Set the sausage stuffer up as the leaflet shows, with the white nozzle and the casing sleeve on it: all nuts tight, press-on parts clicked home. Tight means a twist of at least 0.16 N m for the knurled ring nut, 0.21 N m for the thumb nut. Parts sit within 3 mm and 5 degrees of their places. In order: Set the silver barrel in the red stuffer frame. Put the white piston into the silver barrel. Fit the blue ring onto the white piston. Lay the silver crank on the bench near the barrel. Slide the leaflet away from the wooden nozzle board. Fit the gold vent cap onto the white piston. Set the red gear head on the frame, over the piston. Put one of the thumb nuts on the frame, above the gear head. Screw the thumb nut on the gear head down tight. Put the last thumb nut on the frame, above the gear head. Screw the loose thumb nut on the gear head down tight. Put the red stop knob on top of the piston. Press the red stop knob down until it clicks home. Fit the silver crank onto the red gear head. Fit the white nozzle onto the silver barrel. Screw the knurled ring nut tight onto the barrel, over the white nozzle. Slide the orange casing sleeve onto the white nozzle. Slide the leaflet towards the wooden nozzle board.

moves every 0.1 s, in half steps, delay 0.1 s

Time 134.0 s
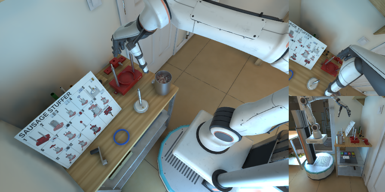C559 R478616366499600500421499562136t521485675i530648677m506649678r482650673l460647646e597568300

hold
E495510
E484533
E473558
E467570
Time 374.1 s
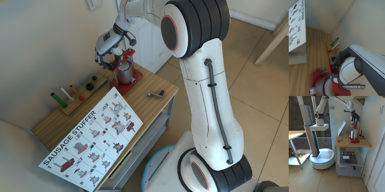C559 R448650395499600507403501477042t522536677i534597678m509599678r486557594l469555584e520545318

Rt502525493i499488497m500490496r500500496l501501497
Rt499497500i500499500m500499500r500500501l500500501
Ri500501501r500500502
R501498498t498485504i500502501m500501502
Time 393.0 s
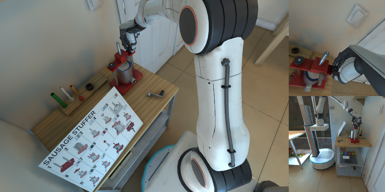C559 R469649424492600497440498580022t521545676i534588678m509589678r486560580l469560572e528541315

R500498496501520498500
hold
hold
Rt503518495i498488496r500501499
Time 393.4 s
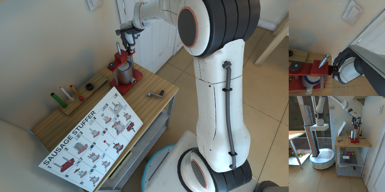C559 R469649424493600499453497588022t521545676i534588678m509589678r486560580l469560572e527539312

Rt502513496i499491497m500493497
Rt501505499i500497499m500498499r500500499
Rt500499500i500501500m500501500r500499500
Rt500499500i499501500m500501500
Rt500498500i499502500m500501500
Rt500498500i500502500m500502500
Rt500495500i500507500m500506500r500500502l500499502
Rt500495500m500507500r500499505l501496504
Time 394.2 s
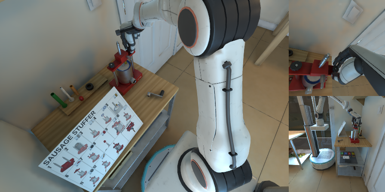C559 R469649424493600499452498588028t521542676i533591678m509592678r486560579l469560572e527539312

Rt501496500m500503500l500498506
Ri500501500r500498509l501497505
Rm500498500l501499507
Rr500499506l501499506
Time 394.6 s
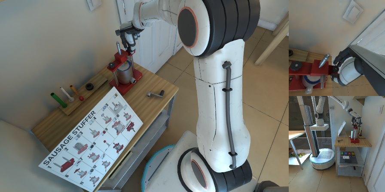C559 R469649424493600499452498588038t521537676i534597678m509597678r486558588l469556579e527539312

R502498497500496500500r500500503
R503496488498484499500r500500503
R501494478497470501500l501500501
R499492474497462501500
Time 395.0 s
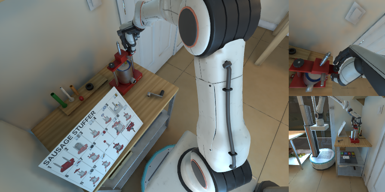C559 R469649422494600498445499584039t521537676i534597678m509597678r486557593l470555584e528539312

R503494479496464500500
R532498512496478500500m501493498
R553502547m500490497
R523502560i500499499m500489497
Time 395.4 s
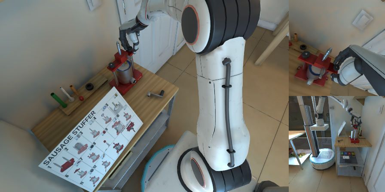C559 R472647423495600495429500570043t521537676i535602679m509600679r486557594l470555585e530541315

R471502546i498491498m500497499
R432500497m500502501
R432498449i500499500
R480496431
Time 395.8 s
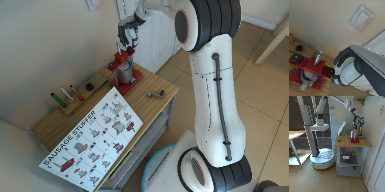C559 R467648428496600494429501570044t514530677i533595678m509595677r486557594l470555585e527546322

R531498446t508509499i500501500
R569498501t502503500
R568500546t500501500
R524504562t499500500m499490497
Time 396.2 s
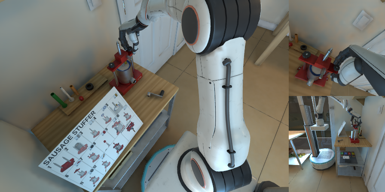C559 R470647421495600496429499570042t522537676i533596678m510605680r486557594l470555585e530541315

R474504548t499499500i499492499
R435500497m499500500
R434496450i500499500m500501500
R479496430
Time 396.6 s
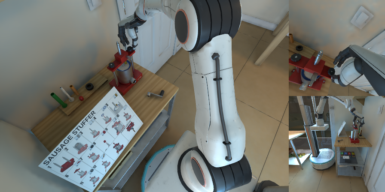C559 R468648430495600494429501570041t517534676i534595678m509595677r486557594l470555585e527546322

R529498445t508510499i500501500
R570498499t502503500
R568500546t500501500
R524504562m499490498
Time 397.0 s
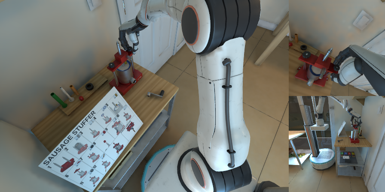C559 R472647422494600495429499570043t522537676i535601679m509602679r486557594l470555585e529541315

R473504547i498492499
R435500497m500500501
R434496450i500499500m500501500
R480496431i500501500m500501500
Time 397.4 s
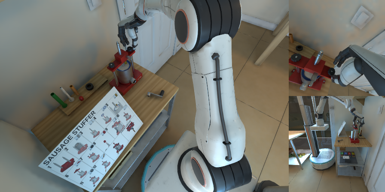C559 R467648428495600494429501570044t514530677i533595678m509596678r486557594l470555585e527546322

R531498446t508510500
R569498501t502503500
R568498546t501500500
R525504561t499499500m499491498
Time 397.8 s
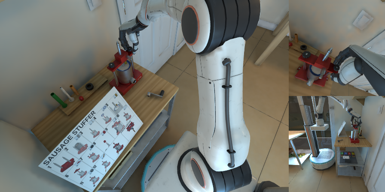C559 R470648421495600496429499570041t522538677i534596678m510604680r486557594l470555585e529541315

R473504547i499492499
R435500497i500497500
R434496450m500501500
R480496431
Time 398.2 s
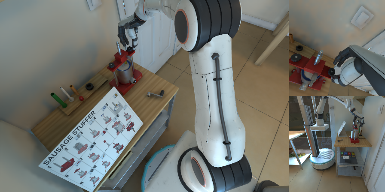C559 R468649430495600494429501570041t516533677i534596678m509596678r486557594l470555585e527546322

R524498440t508510499i500501500
R538498467t502503499
hold
Rt499499500m500491498
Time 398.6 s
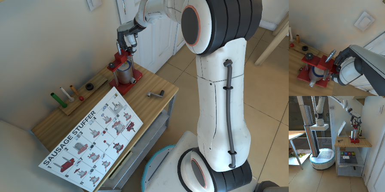C559 R468648418494600495429499570042t522538676i534596678m509605680r486557594l470555585e529540314

Rm500489497
R512502500m500487497
R540502526m499486496
R563504555498502496500m499484496
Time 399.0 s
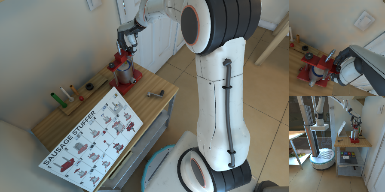C559 R469648419495600495428500570043t521537676i534596678m510605680r486557594l470555585e529540314

R531506562m498482495
R477506547i498491499m499495499
R435502497i499495499m500505501
R434498450503502499500i500499500m500508502
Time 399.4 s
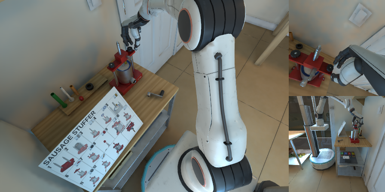C559 R471649430496600493429502570035t521537676i534596678m508589676r486557594l470555585e529546322

R482496432t503502500
R531496446t506507500
R569496501t502502500
R571500546m500495499
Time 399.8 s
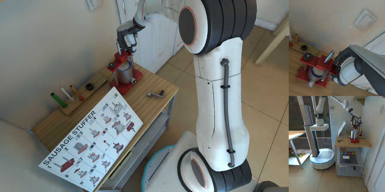C559 R469648420496600495429500571042t522537677i534596678m509605680r486557594l470555585e528541315

R527504560t499500500m500488498
R476506549i497490498m500496499
R434502498
R434498450i500499500m500501500
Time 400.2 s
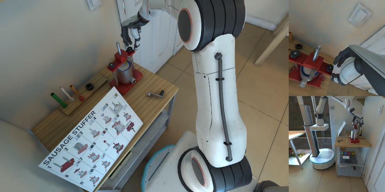C559 R471649430496600494429501571037t521537677i534595678m509595678r486557594l470555585e529546322

R480494431i500501501
R531496446t507507499i500501500
R570498499
R571502546t501500500
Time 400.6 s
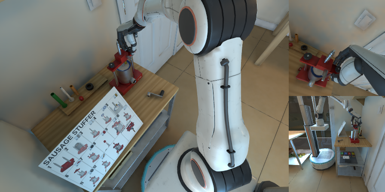C559 R469648420496600495429500571042t522537676i533596678m510605680r486557594l470555585e528541315

R526504562t499499500m499488497
R476506549i498490499
R435502497m500499500
R434498450i500499500m500501500
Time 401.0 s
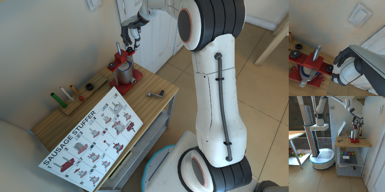C559 R472649430495600494429501571038t521537676i534596678m509595677r486557594l470555585e529546322

R482494432i500501500
R533496447t506507500
R570498499
R569500545t500501500
